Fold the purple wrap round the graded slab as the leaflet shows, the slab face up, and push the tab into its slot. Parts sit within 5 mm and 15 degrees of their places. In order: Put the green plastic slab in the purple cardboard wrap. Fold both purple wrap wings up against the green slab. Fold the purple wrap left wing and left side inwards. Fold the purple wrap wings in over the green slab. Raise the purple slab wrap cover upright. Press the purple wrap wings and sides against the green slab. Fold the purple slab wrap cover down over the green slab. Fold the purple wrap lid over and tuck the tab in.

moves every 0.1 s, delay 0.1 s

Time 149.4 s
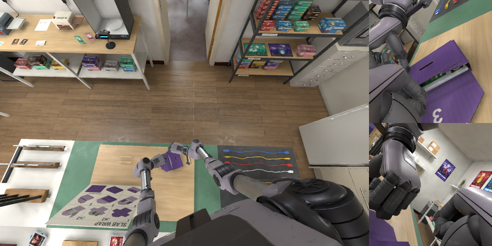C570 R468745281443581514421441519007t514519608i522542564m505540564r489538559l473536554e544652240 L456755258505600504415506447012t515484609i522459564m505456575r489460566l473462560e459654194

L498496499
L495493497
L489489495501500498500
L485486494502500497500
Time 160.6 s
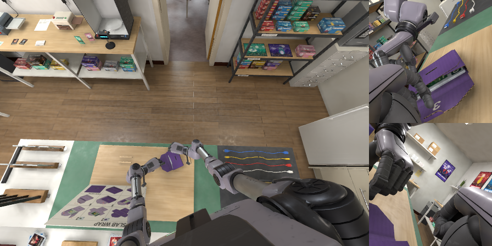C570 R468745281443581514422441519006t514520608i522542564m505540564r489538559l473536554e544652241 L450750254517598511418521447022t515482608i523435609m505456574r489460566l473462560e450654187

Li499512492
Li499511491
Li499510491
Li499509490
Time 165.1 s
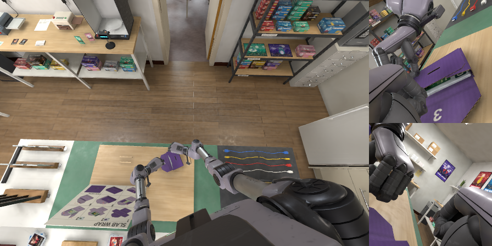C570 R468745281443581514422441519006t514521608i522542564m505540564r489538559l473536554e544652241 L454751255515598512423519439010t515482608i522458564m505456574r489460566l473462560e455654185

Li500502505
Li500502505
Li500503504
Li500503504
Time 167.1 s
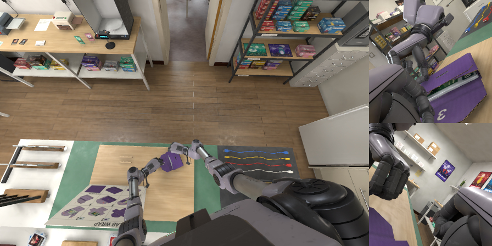C570 R468745281443581514422441519006t514521608i522542564m505540564r489538559l473536554e544652241 L453752256529593525429538440006t515482608i520468596m505456574r489460566l473462560e446654189

Li500499505
Li500499505
L502500500i500498505
L504501501i500498505
L505501501i500498505
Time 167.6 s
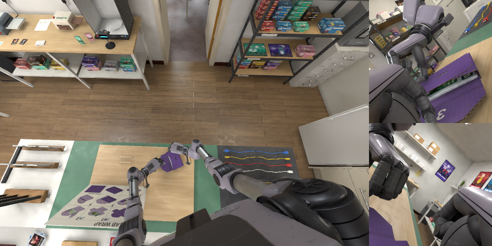C570 R468745281443581514422441519006t514521608i522542564m505540564r489538559l473536554e544652241 L454752256529593524429538440007t515482608i520465604m505456574r489460566l473462560e446654189

L503500501i500498505
L502500500499500501500i500497505
L502501500499500502500i500496505
Li500495505
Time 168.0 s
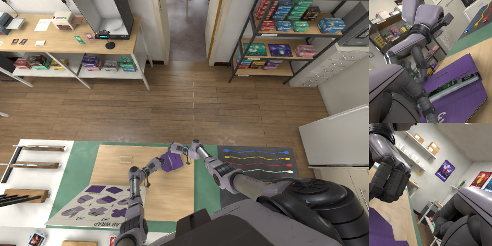C570 R468745281443581514422441519006t514521608i522542564m505540564r489538559l473536554e544652241 L455752257528593524429537440008t515482608i520463611m505456574r489460566l473462560e447654189

Li500494505
L500500499i500495505
Li500497503
Li500501500
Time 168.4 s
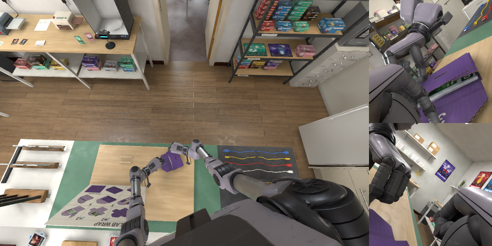C570 R468745281443581514422441519006t514521608i522542564m505540564r489538559l473536554e544652241 L455752257527593524429536440011t515483608i520457617m505456574r489460566l473462560e448654189

Li500504495
Li500505495
Li500503497
hold
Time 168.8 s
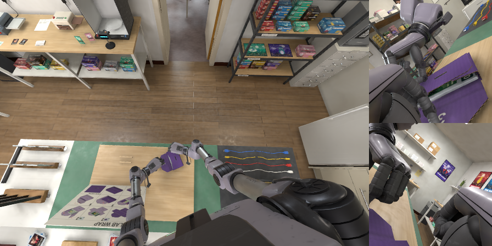C570 R468745281443581514422441519005t514521608i522542564m505540564r489538559l473536554e543652241 L455752257527593524429536440010t515483608i520460613m505456574r489460566l473462560e448654189

Li500499501
L501501500498500501500
L502502500495500505500
L502503500493500509500i500499501
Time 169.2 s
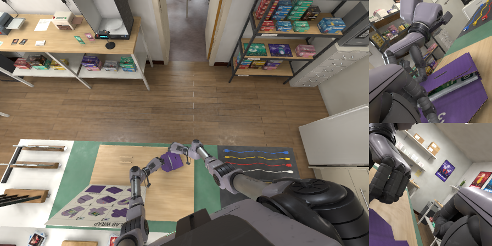C570 R468745281443581514422441519006t514521608i522542564m505540564r489538559l473536554e544652241 L455752257526594523429535439009t515483608i520461613m505456574r489460566l473462560e448654189

L502503500492500510500i500498502
L502502501492500509500
L501502501493500508500
L501502500495499506500
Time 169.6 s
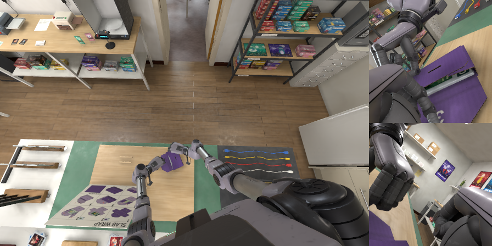C570 R468745281443581514422441519005t514521608i522542564m505540564r489538559l473536554e543652241 L455754257514598512425518437010t515483608i520460614m505456574r489460566l473462560e456654187

hold
hold
L501501500
L503501501499500501500
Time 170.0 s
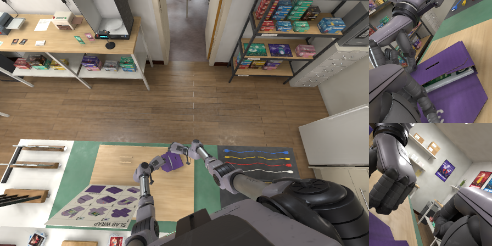C570 R468745281443581514422441519005t514521608i522542564m505540564r489538559l473536554e543652241 L455754257509599507425512435010t515483608i520460615m505456574r489460566l473462560e459654188

L504500501
L505500501
L505500501i500501499
L504500501i500502498
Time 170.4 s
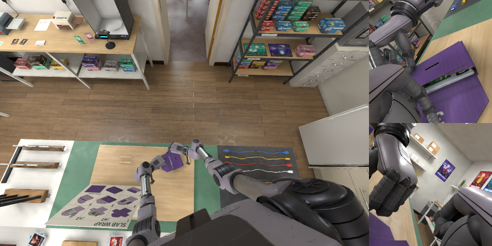C570 R468745281443581514422441519005t514521608i522542564m505540564r489538559l473536554e544652241 L456754257508599507425510435011t515483609i520459615m505456574r489460566l473462560e460654188

Li500501499
hold
hold
L502501500501500499500
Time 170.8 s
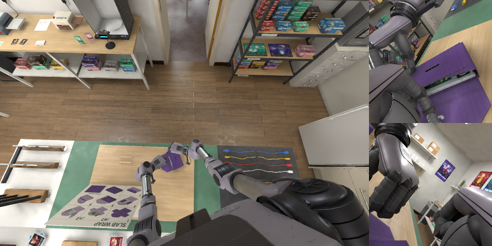C570 R468745281443581514422441519005t514521608i522542564m505540564r489538559l473536554e543652241 L457754258508599507425510435010t515483608i520461614m505456574r489460566l473462560e461654188

L504501501
L504500501502500498500
L503500501503500497500
L501500499503500496500
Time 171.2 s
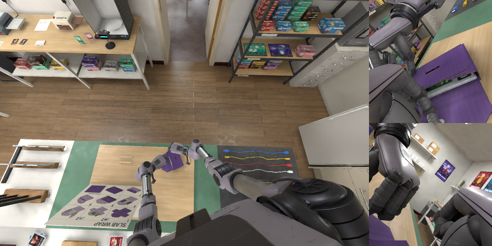C570 R468745281443581514422441519005t514521608i522542564m505540564r489538559l473536554e543652241 L459754258510599509425513435009t515483608i520460614m505456574r489460566l473462560e461654189

L501500500503500496500
L501500500503500497500
hold
hold
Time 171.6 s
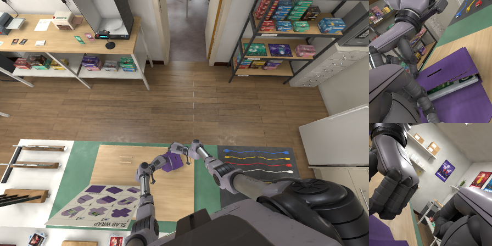C570 R468745281442581514422441519005t514521608i522542564m505540564r489538559l473536554e544652241 L459754259515598513426520436009t515483608i520460614m505456574r489460566l473462560e458654189

Li500504495
Li500506493
Li500506493
Li500505493
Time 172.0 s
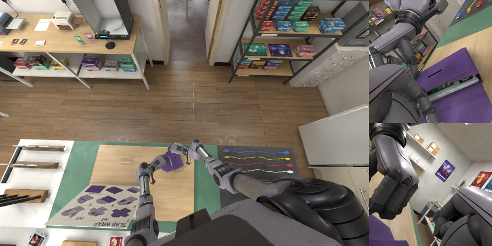C570 R468745281442581514422441519005t514521608i522542564m505540564r489538559l473536554e543652241 L459754259515598513426520436007t515483608i520464609m505456574r489460566l473462560e458654189

Li500503494
Li500502494
Li500502494
Li500501494
Li500501494
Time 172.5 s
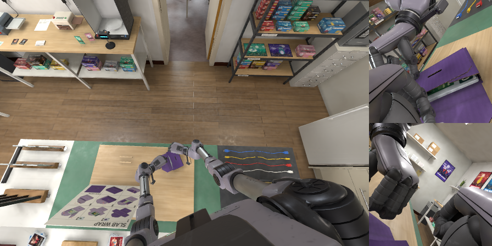C570 R468745281442581514422441519005t514521608i522542564m505540564r489538559l473536554e543652241 L459754259515598513426520436005t515482608i520470599m505456574r489460566l473462560e458654189

Li500501494
Li500500494
Li500500495
L500500499i500500495
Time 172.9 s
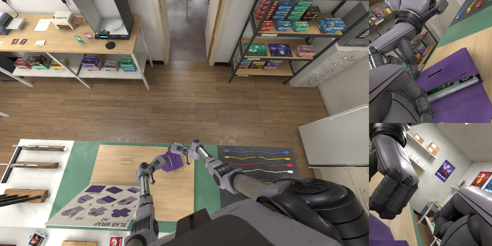C570 R468745281442581514422441519005t514521608i522542564m505540564r489538559l473536554e543652241 L459754259515598513426520436004t515482608i520471590m505456574r489460566l473462560e458654189

L500498499499500500500i500500495
L500496499499500501500i500499495
L501494499499501501500i500499495
L500492499499500501500i500499495
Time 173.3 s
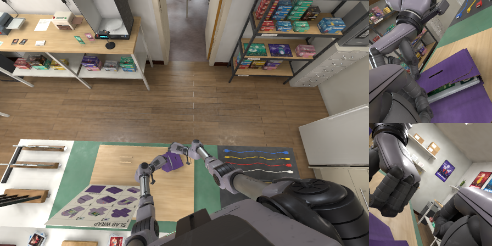C570 R468745281442581514422441519005t514521608i522542564m505540564r489538559l473536554e544652241 L459753259514598512425519436004t515482608i520470583m505456574r489460566l473462560e459654188

L499491499499500501500i500499495
L498491498i500498495
L494494497i500498496
L490499494i500498496
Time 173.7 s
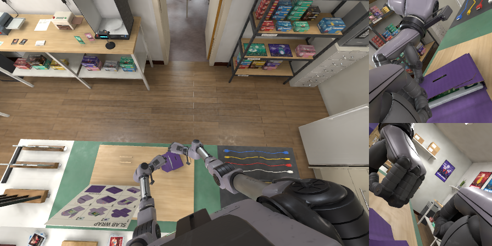C570 R468745281442580514422441519005t514521608i522542564m505540564r489538559l473536554e543652241 L458749258513598511425517436005t515482608i520468577m505456574r489460566l473462560e461654185

L488504494i500498496
L489507495i500497496
L494505498i500497496
L498502498i500497496
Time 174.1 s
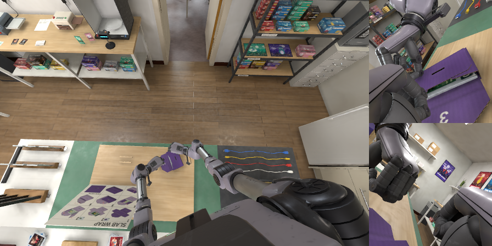C570 R468745281442581514422441519005t514521608i522542564m505540564r489538559l473536554e544652241 L454750256513598511425517436007t515482608i521465571m505456574r489460566l473462560e457654184

Li500497496
Li500497496
L501501499i500497496
L503507498497500503500i500497497
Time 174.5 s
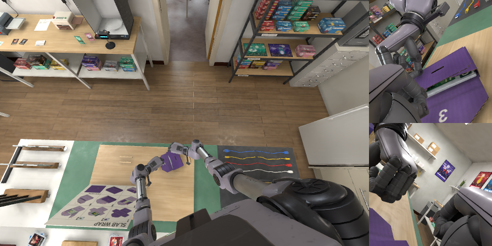C570 R468745281442581514422441519005t514521608i522542564m505540564r489538559l473536554e543652241 L454751256513598511425517436009t515482608i521461566m505456574r489460566l473462560e456654184

L505512497495499506500
L506512499496499506500
L506509499497500504500
L505505501498500502500
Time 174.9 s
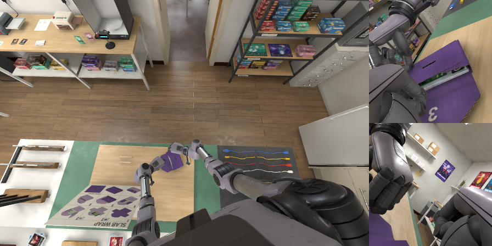C570 R468745281442581514422441519005t514521608i522542564m505540564r489538559l473536554e543652241 L455755255507600506425509435010t515482608i522459564m505456574r489460566l473462560e460654187

L505502501
L504497500
L503495500
L502494499501500499500
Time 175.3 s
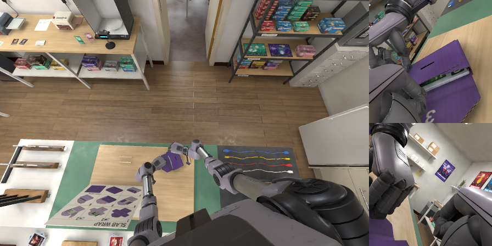C570 R468745281443581514422441519005t514521608i522542564m505540564r489538559l473536554e544652241 L457755256505600505424507435010t515483608i522459564m505456574r489460566l473462560e462654188

L502493500502500498500
L502496499502500498500
hold
hold
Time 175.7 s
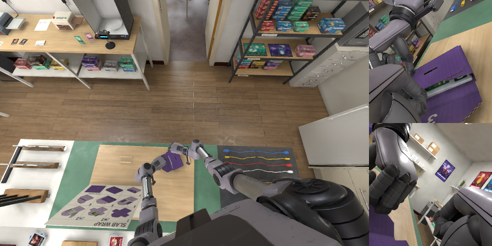C570 R468745281442581514422441519005t514521608i522542564m505540564r489538559l473536554e543652241 L458753256508599507425510435010t515483608i522459564m505456574r489460566l473462560e462654186

hold
L502499498502500498500
L505497497503500495500
L508497496504500494500
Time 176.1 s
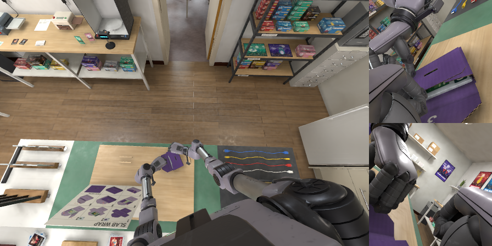C570 R468745281442581514422441519005t514521608i522542564m505540564r489538559l473536554e543652241 L459753255510599509425513435010t515483608i522459564m505456574r489460566l473462560e462654185

L509497498505500495500
L508495498504500496500
L506491499503500496500
L506487500503500495500
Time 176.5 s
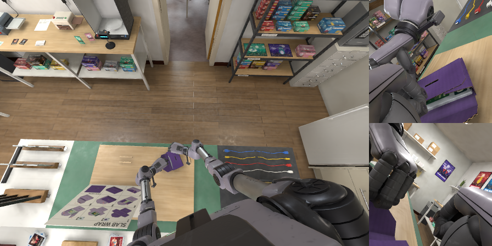C570 R468745281442581514422441519005t514521608i522542564m505540564r489538559l473536554e544652241 L463750255517597515426523436010t515483608i522459564m505456574r489460566l473462560e461654182

L507484501505500494500
L510483503507500492500
L513483505509500490500
L517485507509500489500
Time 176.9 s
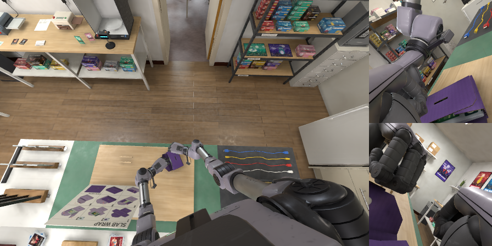C570 R468745281442581514422441519005t514521608i522542564m505540564r489538559l473536554e544652241 L467743256527593523429536439011t515483608i522459564m505456574r489460566l473462560e461654178

L518490507508500490500
L519494507507500491500
L518498507506500493500
L518502507504500495500
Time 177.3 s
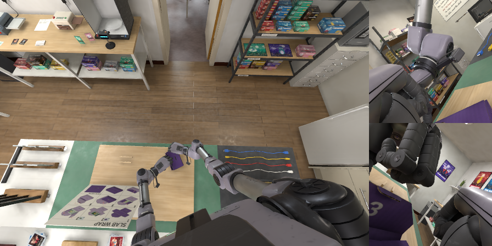C570 R468745281443581514422441519005t514521608i522542564m505540564r489538559l473536554e544652241 L475739260539585534435552444010t515483608i522459564m505456574r489460566l473462560e460654179

L515504506502500497500
L509503503
hold
hold
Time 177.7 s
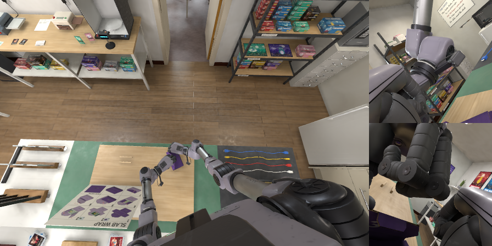C570 R468745281443581514422441519005t514521608i522542564m505540564r489538559l473536554e543652241 L480740262542583537437556446010t515483608i522459564m505456574r489460566l473462560e461654183

L505503500
L511506502
R502501497 L513508503498500502500
R503501498 L511508503496500505500
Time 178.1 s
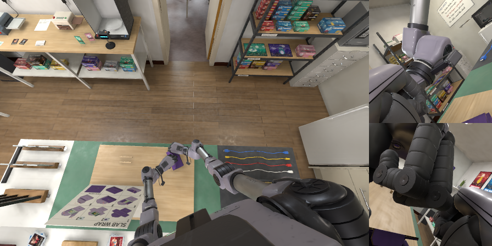C570 R468745281443581514422441519005t514521608i522542564m505540564r489538559l473536554e544652241 L483741263542583536437555446010t515483608i522459564m505456574r489460566l473462560e462654185

R504501498 L509508502495500506500
R504501498 L506508501495500506500
R504501498 L503506501495500505500
R505501499 L502504500496500504500
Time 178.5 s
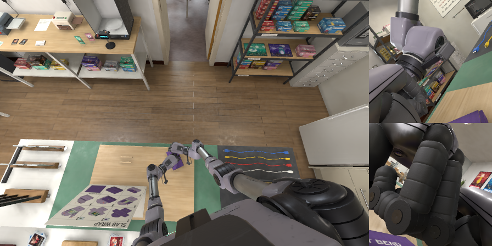C570 R469745281442580514422440519004t515522608i522542564m505540564r489538559l473536554e544652241 L486745264535589530433546442010t515482608i522459564m505456574r489460566l473462560e468654186

L501502500498500503500
hold
R503501498
hold
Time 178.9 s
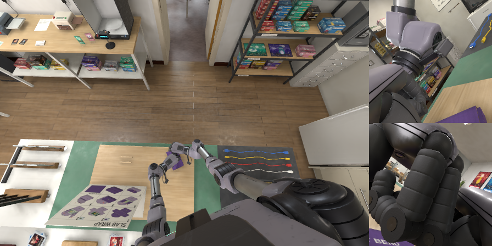C570 R470745282442580514422440519004t515522608i522542564m505540564r489538559l473536554e544652241 L486746264532591527431542441010t515482608i522459564m505456574r489460566l473462560e470653187

hold
hold
L501501499
R502501498 L501502499
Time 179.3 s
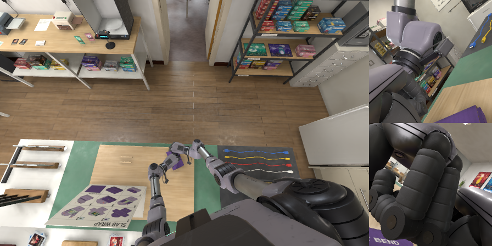C570 R470745282442580514422440519004t515522608i522542564m505540564r489538559l473536554e545652241 L486746264532591527431542441009t515482608i522459564m505456574r489460566l473462560e470653187

R503501498
hold
hold
hold
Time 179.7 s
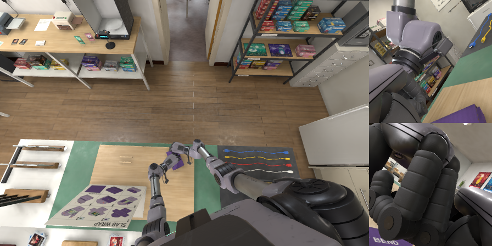C570 R470745282442580514422440519004t515522608i522542564m505540564r489538559l473536554e545652241 L486746264532591527431542441009t515482608i522459564m505456574r489460566l473462560e470653187

L500502499
hold
L500502500
L501502500
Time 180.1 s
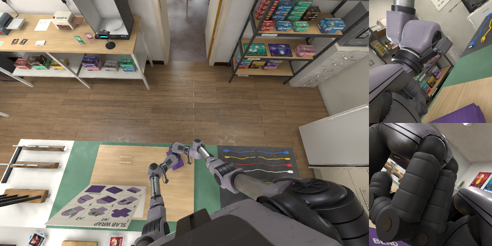C570 R470745282442580514422440519005t515522608i522542564m505540564r489538559l473536554e545652242 L486746264532591527431542441009t515482608i522459564m505456574r489460566l473462560e470653187

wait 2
R501501498
R500501497
R499501497 L500501499
R498501497
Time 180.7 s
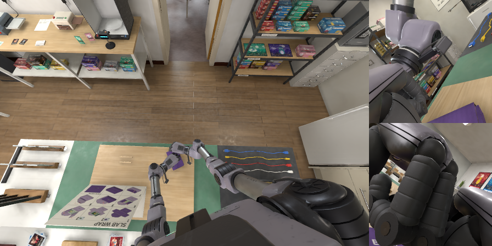C570 R470745282442580514422440519005t515521608i522542564m505540564r489538559l473536554e545652241 L486747264531591527431542441009t515482608i522459564m505456574r489460566l473462560e470653188

R498501496
hold
R499501496
hold
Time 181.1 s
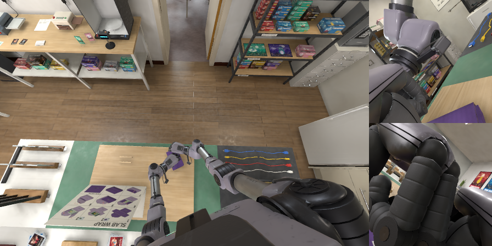C570 R470745282443581514422441519006t514520608i522542564m505540564r489538559l473536554e544652241 L486747264531591527431542441009t515482608i522459564m505456574r489460566l473462560e469654188

hold
R498501496
hold
R497500495
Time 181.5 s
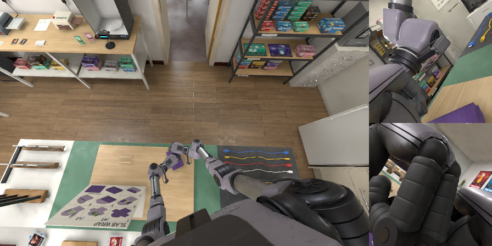C570 R469745282443581514421441519007t514520608i522542564m505540564r489538559l473536554e544652241 L486747264531591527431542441010t515482608i522459564m505456574r489460566l473462560e469654188

L500501499
hold
hold
hold
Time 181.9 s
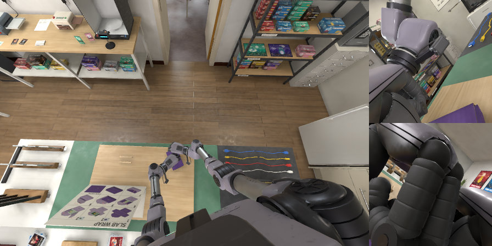C570 R469745281443581514421442519007t514519608i522542564m505540564r489538559l473536554e544652240 L486747264531591527431542441009t515482608i522459564m505456574r489460566l473462560e469654188

hold
R500501496 L500500500501500498500
L500500499503500496500
L501499499505500494500
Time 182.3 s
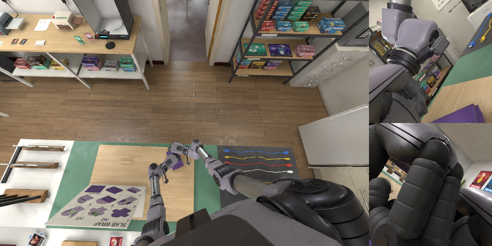C570 R469745281443581514421441519007t514520608i522542564m505540564r489538559l473536554e543652241 L486747264532590528431543441009t515482608i522459564m505456574r489460566l473462560e469654188

L501499499506500493500
L501500499505500493500
L501500500505500494500
hold
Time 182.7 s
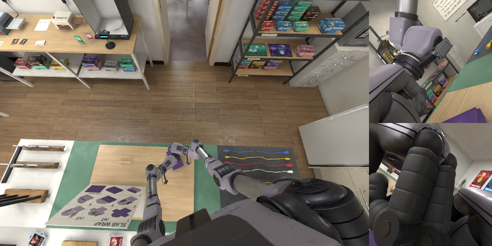C570 R468745281444581514421442519007t514520608i522542564m505540564r489538559l473536554e543652240 L486746264539586534435552444010t515483608i522459564m505456574r489460566l473462560e464654189

hold
hold
L502498500
L501493499
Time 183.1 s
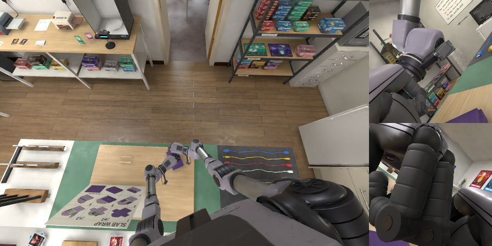C570 R468746281444581514421442519007t514520608i522542564m505540564r489538559l473536554e543652240 L486745264541584535436554445011t515483608i522459564m505456574r489460566l473462560e463654189

L497484495
L491477491
L493485493
hold
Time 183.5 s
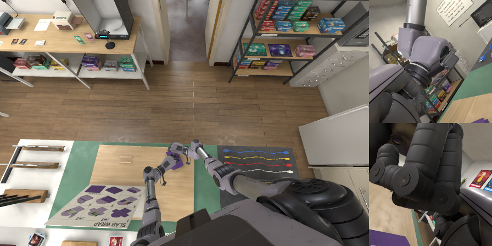C570 R468745281444581514421442519006t514520608i522542564m505540564r489538559l473536554e543652240 L484739262542583536437555446010t515483608i522459564m505456574r489460566l473462560e465654182

L500499500
hold
hold
R500497496 L489486491
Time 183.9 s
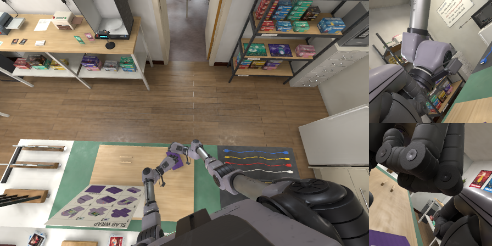C570 R468745281444581514421442519006t514520608i522542564m505540564r489538559l473536554e543652240 L484738262542583536437556446010t515483608i522459564m505456574r489460566l473462560e465654181

R502491496 L480472483
R507482496 L477470478
R514474501 L482475483
R522469504 L489485491
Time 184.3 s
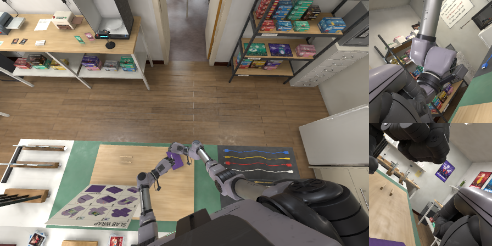C570 R470741280442580514422441519008t515518608i522542564m505540564r489538559l473536554e546653232 L477728256542583536437555446010t515483608i522459564m505456574r489460566l473462560e464652170

R527468504
R529470504
R525475503
R514485502
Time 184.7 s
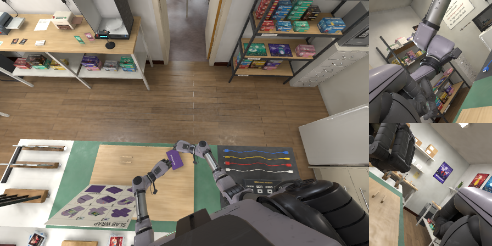C570 R481728282442580514422440519008t515518608i522542564m505540564r489538559l473536554e554653217 L474725254542583536437556446010t515483608i522459564m505456574r489460566l473462560e462651166

R504496501
hold
hold
hold
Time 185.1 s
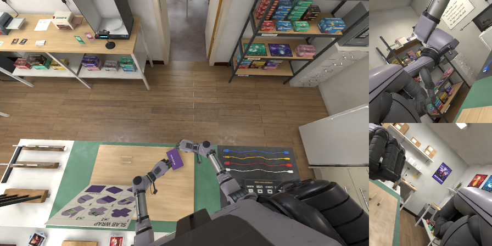C570 R484724282442580514422440519008t515518608i522542564m505540564r489538559l473536554e557653214 L474725254542583536437556446010t515483608i522459564m505456574r489460566l473462560e462651166

R500500500
hold
hold
hold
